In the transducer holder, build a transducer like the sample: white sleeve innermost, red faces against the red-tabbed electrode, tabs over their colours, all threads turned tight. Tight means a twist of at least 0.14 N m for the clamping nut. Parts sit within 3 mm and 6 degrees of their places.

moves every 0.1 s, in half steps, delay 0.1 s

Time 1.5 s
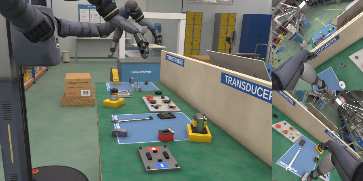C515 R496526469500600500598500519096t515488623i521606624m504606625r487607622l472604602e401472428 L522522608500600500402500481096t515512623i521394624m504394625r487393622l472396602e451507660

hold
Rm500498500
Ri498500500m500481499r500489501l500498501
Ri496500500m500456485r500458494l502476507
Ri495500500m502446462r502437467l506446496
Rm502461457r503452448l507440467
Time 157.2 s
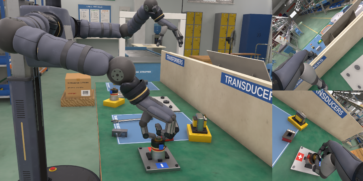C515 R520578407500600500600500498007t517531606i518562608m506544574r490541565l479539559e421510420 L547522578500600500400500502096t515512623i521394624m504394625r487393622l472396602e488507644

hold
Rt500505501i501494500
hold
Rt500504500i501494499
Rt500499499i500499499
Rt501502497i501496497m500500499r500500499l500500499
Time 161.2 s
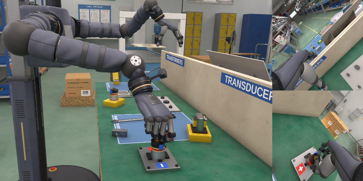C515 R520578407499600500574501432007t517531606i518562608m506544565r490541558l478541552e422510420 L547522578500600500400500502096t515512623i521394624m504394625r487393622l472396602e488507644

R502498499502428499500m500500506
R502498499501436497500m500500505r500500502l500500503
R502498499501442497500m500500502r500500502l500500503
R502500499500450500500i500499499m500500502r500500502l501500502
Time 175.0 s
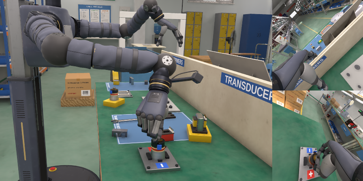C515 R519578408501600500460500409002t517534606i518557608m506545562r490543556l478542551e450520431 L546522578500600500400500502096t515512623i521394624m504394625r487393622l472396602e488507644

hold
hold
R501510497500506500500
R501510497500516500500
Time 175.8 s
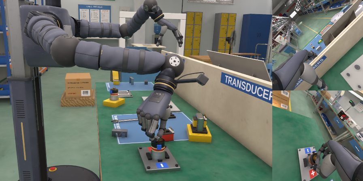C515 R519578408501600500441500419002t516534606i518557608m506545562r490543556l478542551e454521435 L547522578500600500400500502096t515512623i521394624m504394625r487393622l472396602e488507644

hold
hold
R503508496501504502500
R503510496501512502500
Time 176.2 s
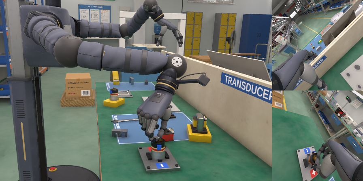C515 R519578408501600500438500421002t516534606i518557608m506545562r490543556l478542551e455521435 L546522578500600500400500502096t515512623i521394624m504394625r487393622l472396602e488507644

R501510497500518500500
R501510497500520500500
R501510497501518502500t508523486
hold
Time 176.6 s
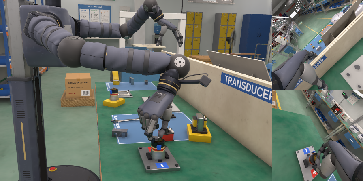C515 R519578408501600500430500429002t516534606i518557608m506545562r490543556l478542551e458522438 L546522578500600500400500502096t515512623i521394624m504394625r487393622l472396602e488507644

R500510496500504500500
hold
hold
R501502497500500500500
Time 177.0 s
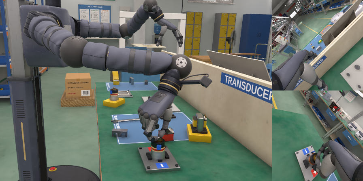C515 R519578408501600500428500431002t517534606i518557608m506545562r490543556l478542551e458522438 L546522578500600500400500502096t515512623i521394624m504394625r487393622l472396602e488507644

hold
hold
hold
R500500500500500500500
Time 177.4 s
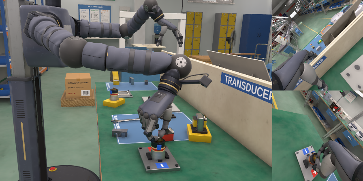C515 R519578408501600500429500430002t517534607i518557608m506545562r490543556l478542551e458522437 L547522578500600500400500502096t515512623i521394624m504394625r487393622l472396602e488507644

hold
hold
hold
R500500500500500500500
hold
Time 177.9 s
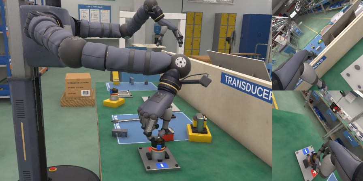C515 R519578408501600499429500429002t518534607i518557608m506545562r490543556l478542551e457522437 L547522578500600500400500502096t515512623i521394624m504394625r487393622l472396602e488507644

hold
hold
R503506496500504500500t506521487i505481485
R504510494501502502500t503510495i502490494
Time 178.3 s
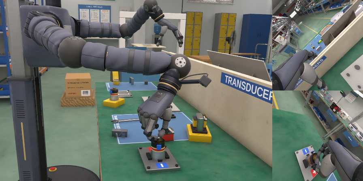C515 R519578408501600499429500430002t518534607i518557608m506545562r490543556l478542551e458522437 L547522578500600500400500502096t515512623i521394624m504394625r487393622l472396602e488507644

R504510494501480502500t500499500i500500501
R504510494500454500500t500498500i500502500
R501510493500426500500t500496501i500503500
R500506496501406502500i499504500
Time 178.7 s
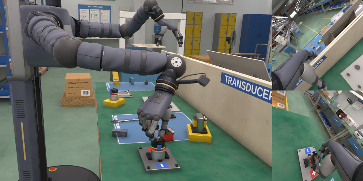C515 R520579407501600500455500411005t518532606i519558607m506545562r490543556l478542551e450521432 L547522578500600500400500502096t515512623i521394624m504394625r487393622l472396602e488507644

R498504496501398502500
R499502498500400500500t500498501
R499502498500416500500
R497502499500436500500
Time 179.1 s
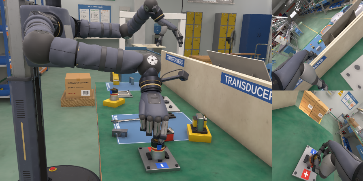C515 R520579407500600500525500403009t519530607i518562608m506545562r490543556l478542551e434517424 L547522578500600500400500502096t515512623i521394624m504394625r487393622l472396602e488507644

R497502499500464500500
Rt499499501
hold
hold
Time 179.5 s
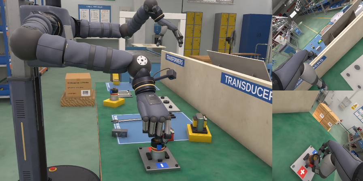C515 R520579407500600500539500408009t518530607i518562608m506545562r490543556l478542551e430515422 L547522578500600500400500502096t515512623i521394624m504394625r487393622l472396602e488507644

R500502500500498500500
R500502500500502500500t499499500
R498502501500520500500t499499501e518498504
R498502501500540500500
